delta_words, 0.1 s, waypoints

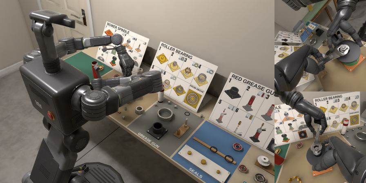R -158 939 1153, -22 73 64, 95 0 31, 58, tips 14 -2 125, 15 97 125, 7 45 63, -10 43 56, -22 42 51. L -77 908 1217, 1 100 0, -55 0 83, 15, tips 15 -31 124, 23 -60 125, 6 -60 125, -10 -43 56, -22 -42 51. Base. Camera 1054, 0 65 76, 100 0 0

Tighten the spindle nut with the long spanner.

R right 0 tipaway 0 close 15t499525501i501478502m500499500r500500500l500500500 L right 4 away 4 tipaway 0 close 15t502476492i499509497m500510496r500500500l501501501 B501500500
